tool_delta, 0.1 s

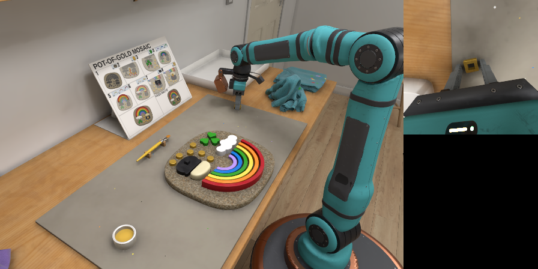R 175 620 1144, 0 100 -1, -20 -1 -98, 42. Camera 645, 1 57 82, 100 -2 0

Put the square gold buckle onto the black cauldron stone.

R500500500500500501460
